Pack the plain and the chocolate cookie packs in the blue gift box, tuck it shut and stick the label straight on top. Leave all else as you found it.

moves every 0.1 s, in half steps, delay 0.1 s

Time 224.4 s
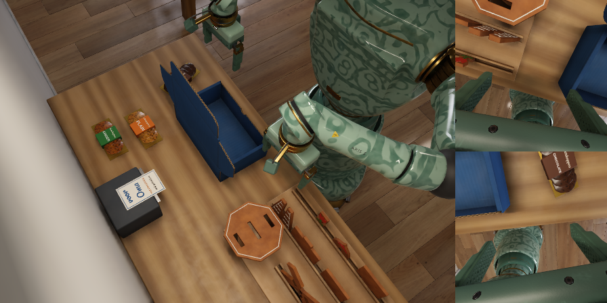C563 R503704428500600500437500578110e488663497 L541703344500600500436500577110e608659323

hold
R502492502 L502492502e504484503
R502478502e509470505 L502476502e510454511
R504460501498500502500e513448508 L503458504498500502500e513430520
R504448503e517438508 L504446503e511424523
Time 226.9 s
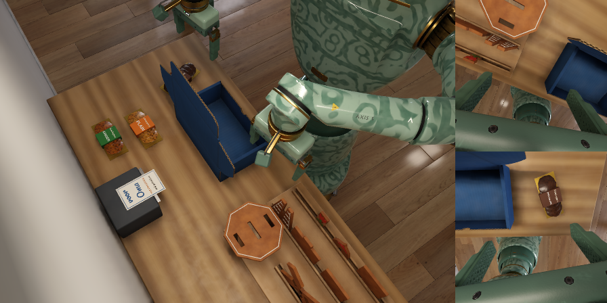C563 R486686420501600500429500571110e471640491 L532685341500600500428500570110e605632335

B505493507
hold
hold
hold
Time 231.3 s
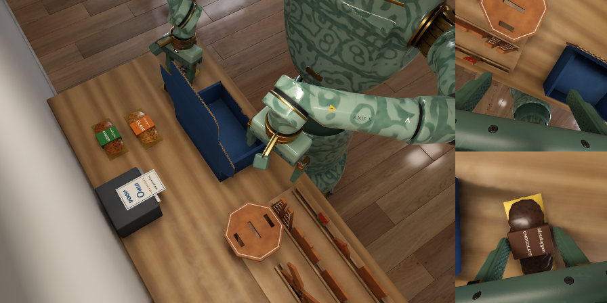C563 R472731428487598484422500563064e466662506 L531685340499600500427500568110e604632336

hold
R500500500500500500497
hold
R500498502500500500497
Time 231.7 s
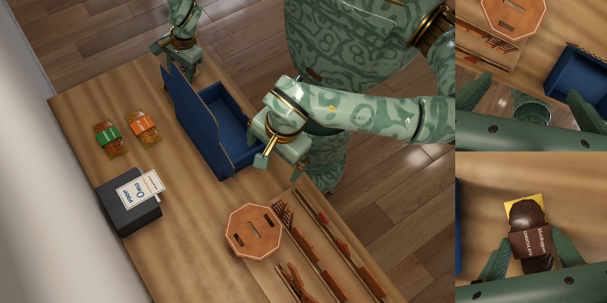C563 R472731428487598484422500563058e466662506 L531685340499600500427500568110e604632336

hold
hold
R502500500
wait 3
R500484502
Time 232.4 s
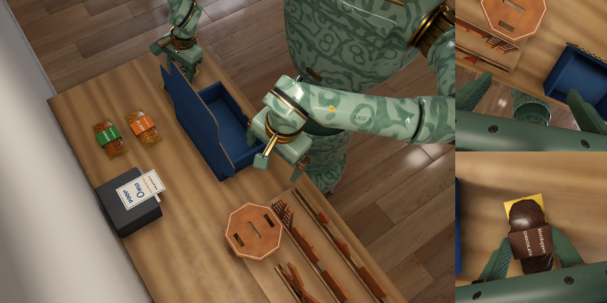C563 R472731428487598484422500563057e466662506 L531685340499600500427500568110e604632336

R500466500
R500440500
R500416500
R502392500
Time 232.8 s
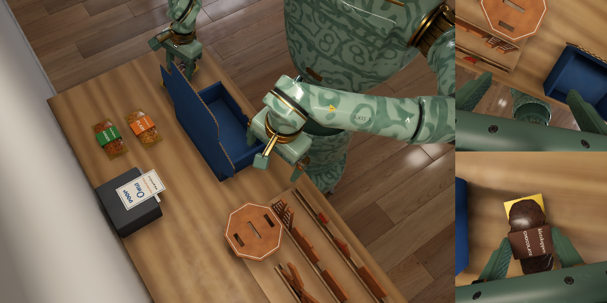C563 R472725428487598484422500563057e466659507 L531685340499600500427500568110e604632336

R502376498
R502370498
R503370496502502502500
R510370487502504502500e506434471
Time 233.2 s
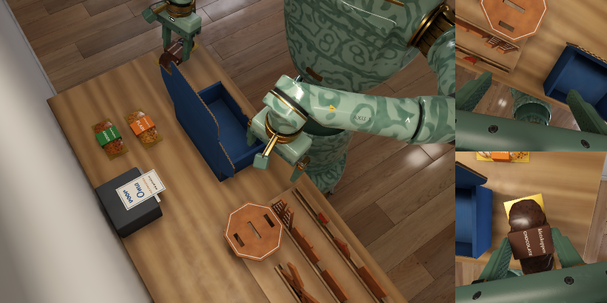C563 R472699427487598483422501563057e467650508 L532685340499600500427500568110e604632336

R521372473500506500500
R535382457500512500500
R545394443502516500500
R557408428500518502500
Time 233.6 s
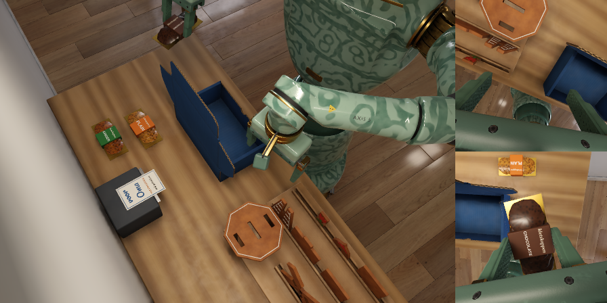C563 R477673422486598484425500567057e468636499 L531685340500600500427500568110e604633336

R565428417500520502500
R571456410500522500500
R573486409498524500500
R561524425498520500500
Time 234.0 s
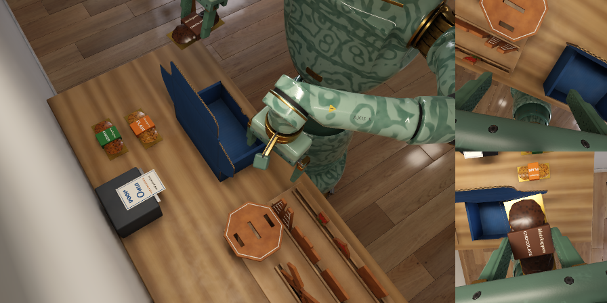C563 R490657405484598488436499577057e474623477 L532685340499600500427500568110e604633336

R545558445498514500500
R524592470498508498500
R511618488
R504630497e470584486 Le500498500
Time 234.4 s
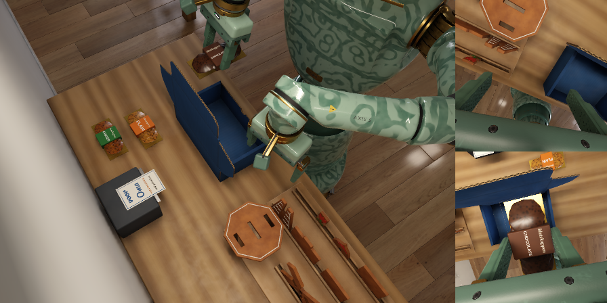C563 R500668392482598489446499584057e476626461 L532685340499600500427500568110e604633336

R504630499e476586487
R504618499
R502602500
R502570500
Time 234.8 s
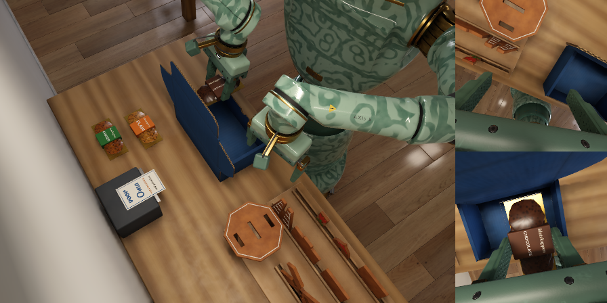C563 R500695391482598489446500584057e471643458 L531685340499600500427500568110e604632336

R502542502
R502518502500502500500
hold
hold
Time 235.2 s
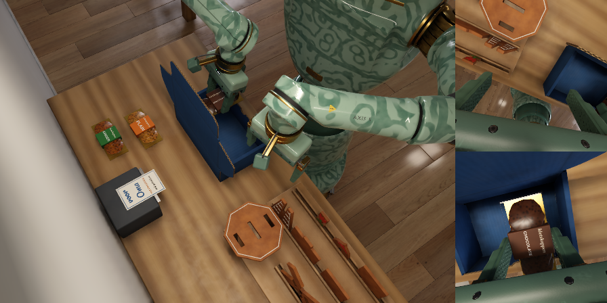C563 R500706391482598489446500584057e471649458 L531685340499600500427500568110e604632336

R496506499
R487518494
R481536491
R478552489
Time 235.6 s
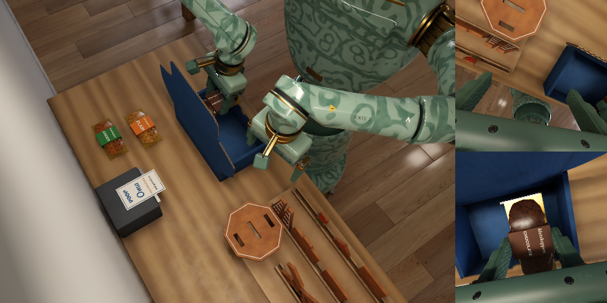C563 R499708390482598489446499584057e471650457 L532685340499600500427500568110e604632336

R487568494
R496572499
R502564500
R502550500
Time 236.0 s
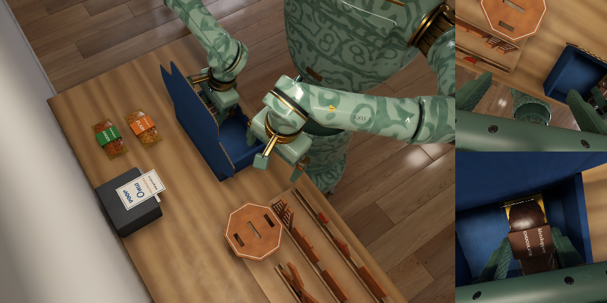C563 R496722389482598490447499584057e470658457 L531685340499600500427500568110e604632336

R502534502e500530502
R500524502498500498515e499524504
R500512502e499512504
R500502502500500500500
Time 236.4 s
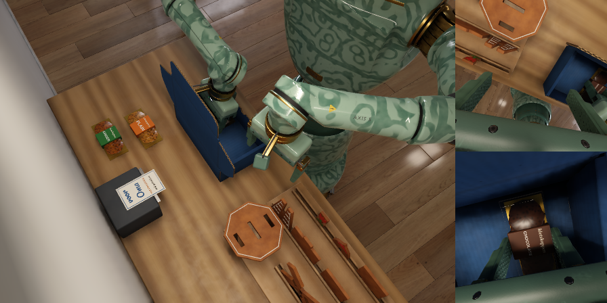C563 R496730389482598489447500585059e470664457 L531685340499600500427500568110e604632336

hold
hold
hold
R500486500
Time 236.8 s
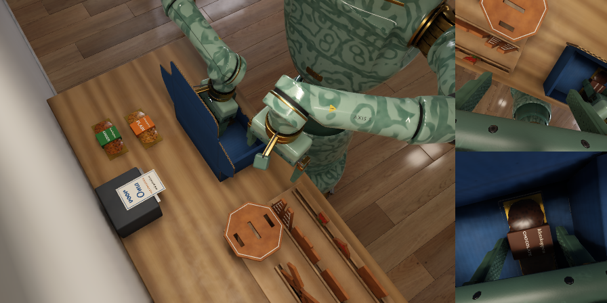C563 R496731389482598489447500585072e470665457 L532685340499600500427500568110e604632336

R500466500
R500438500
R502410502
R511388509
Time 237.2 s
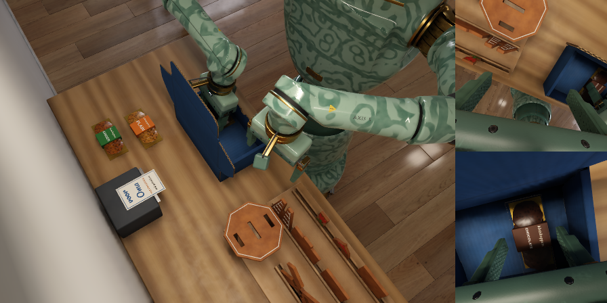C563 R496721389482598489447500585072e470660457 L531685340499600500427500568110e604632336

R522380515
R533388522
R535406523e510448501
R529436518e508468499
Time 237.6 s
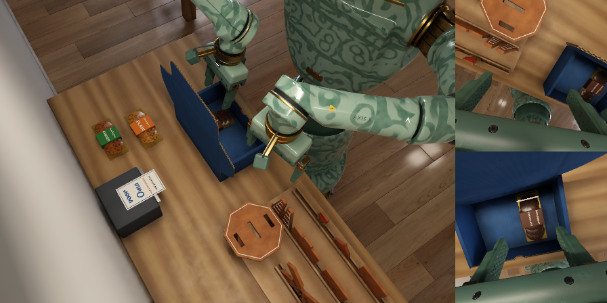C563 R501698392483598488447500585072e471645459 L532685340499600500427500568110e604632336

R518460512
R509482507
hold
hold
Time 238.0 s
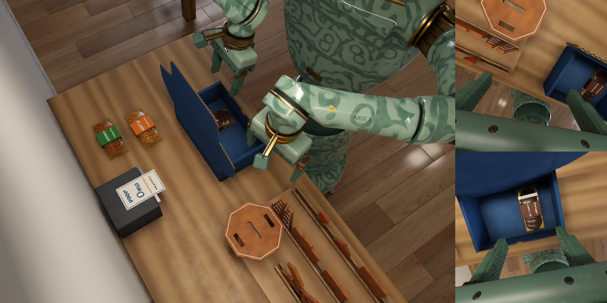C563 R505690394483598489447500585072e472640459 L531685340499600500427500568110e604632336

R500500500500500502500
hold
hold
R496488501500504498500 L502498500
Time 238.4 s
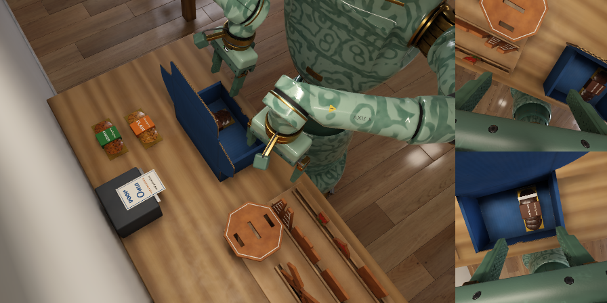C563 R504690394482598489447500585072e472640459 L532685340499600500427500568110e604632336

R488472498500510498503 L504500499
R475448495500520498500 L508500497
R465426493499530496500 L512500496
R455406492499538494500 L515498494
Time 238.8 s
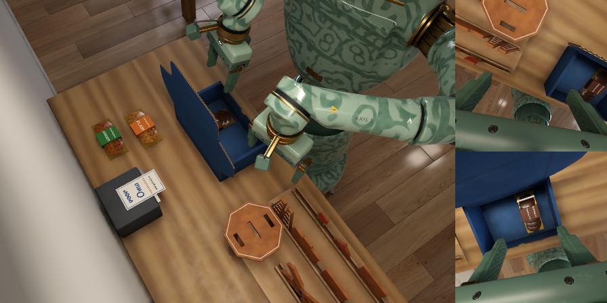C563 R501682394483598491456501590075e472637460 L532685339499600500427500568110e604632336

R444396491499544494503 L517498492
R434400489497554494500 L521498489
R427416486497562492500 L524498487
R419446485499566492500 L528498484
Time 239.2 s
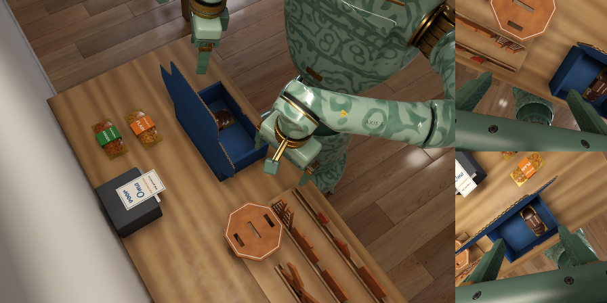C563 R488662392486599495490504599078e476626462 L536685337499600500427500568110e608633335

R415474483499570492500 L530500484
R413492483497572492500e506510473 L534500481
R415502483497572492503 L538498481
R417512483499570492500 L540498481
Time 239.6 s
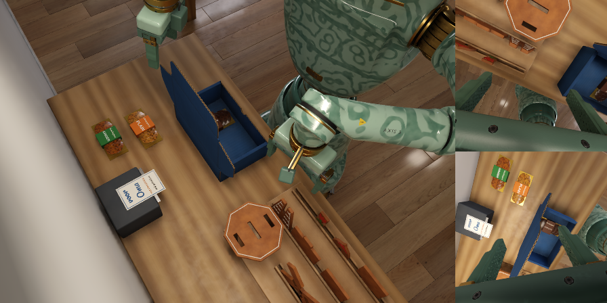C563 R470656388493600499541504591078e479623458 L543685333499600500427500568110e614633333

R423526484499564492500 L540498481
R440556488497550494500 L536498481
R458588491497534496500 L532498482
R473612496498520498500 L528500486
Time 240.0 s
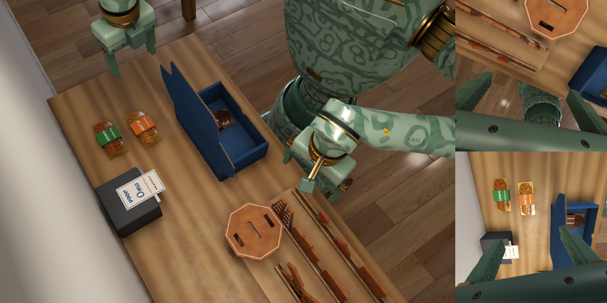C563 R456664385499600500575501566081e480628451 L551685329499600500427499568110e622634331

R486622498500512500500 L527500488
R492626499500508500500 L523498489
R496622499498504500500e475580511 L519498489
R496610499498504500500 L515498492
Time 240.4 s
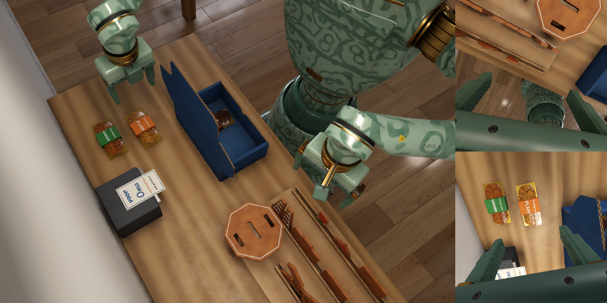C563 R452691385500600501581500559081e474643453 L556685326499600500427499568110e628635330

R496594501 L513498494
R500564500500502500500
R502538500 L506500499
R500516500
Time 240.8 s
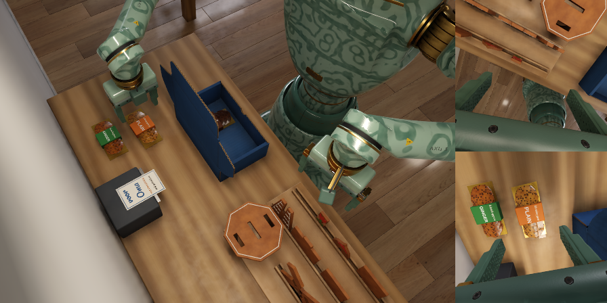C563 R452708385500600501582500557081e472656454 L558685325499600500427500568110e630635330

R500504502
hold
hold
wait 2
R498512502
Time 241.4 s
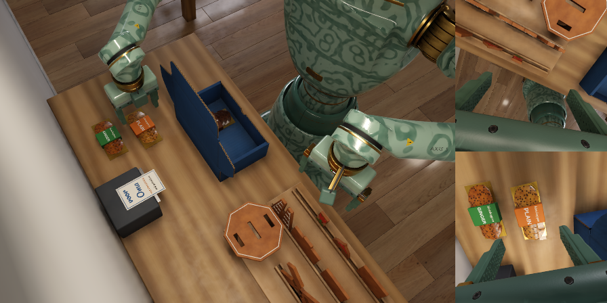C563 R452710385500600500582500557081e472657454 L558685325499600500427500568110e630636330

R497528506500500500497
R495554511500502498500
R494572513498502498497
R495572511
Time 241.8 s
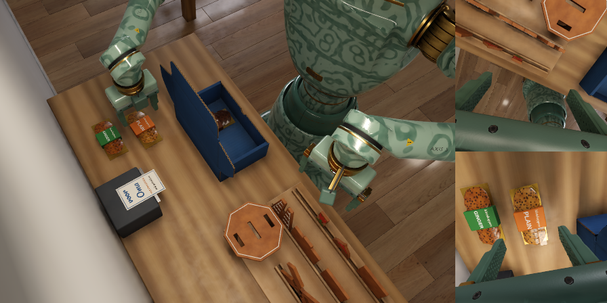C563 R451716386500600500582500557078e471661455 L558685325499600500427500568110e630636330

R499560506500500500497
R501546504
R500534502
R500518500
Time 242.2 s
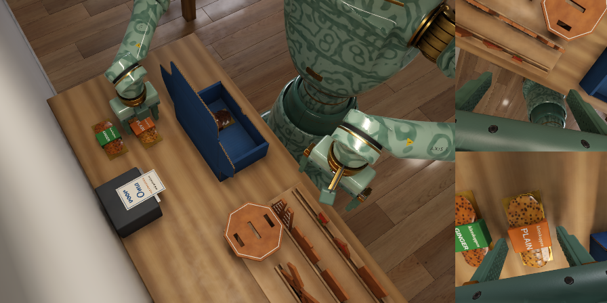C563 R450730387501600500583499556072e471668456 L558685325499600500427500568110e630636330

hold
hold
R500498502500500502497
R500498502500500502496
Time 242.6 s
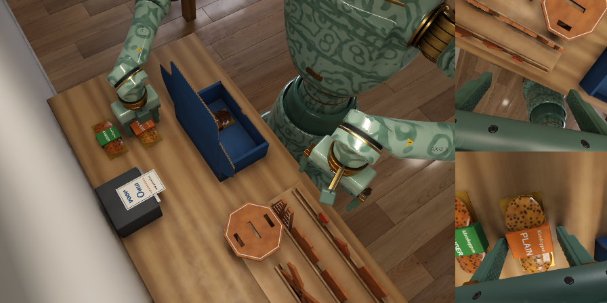C563 R450732387500600500582500557072e471669456 L558685325499600500427500568110e630636330

hold
R502498500500500500497
hold
R500500502500500500497
